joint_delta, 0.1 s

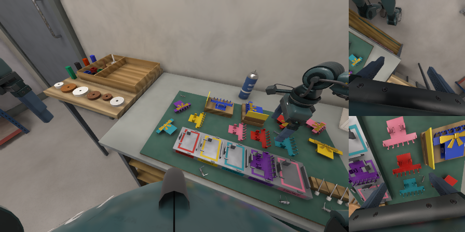R joints 107 73 -114 104 -87 82 -38, 423 -389 931, 0 0 -100, 93 -37 0, 107. L joints 3 113 19 124 121 -94 38, 310 342 1105, 0 0 -100, 0 100 0, 110. Torso joints 381. Base. Head 0 46. Camera 110 0 1310, 70 0 -72, 0 -100 0

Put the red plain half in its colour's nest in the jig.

R485489460492484446503500 L500499499500499500500500 B500500500 E500500
